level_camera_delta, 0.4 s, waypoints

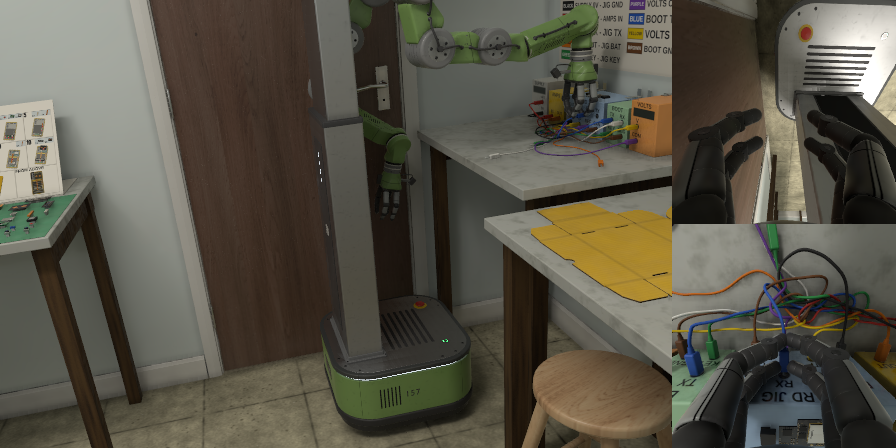R 675 378 1753, -1 100 0, -24 0 97, 0, tips 18 -1 146, 18 8 147, -18 10 146, -18 -11 146. L 96 705 1960, -24 97 -5, 19 0 -98, 50, tips 18 33 146, 18 -33 146, -18 -33 146, -18 33 146. Base. Camera 1305, -4 35 94, 99 10 0

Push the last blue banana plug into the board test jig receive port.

R501500500500505499504t500487500i500505498m500503500r500497500 L500500500500500500501t500500500i500500501m500500501r500500501 B500500500
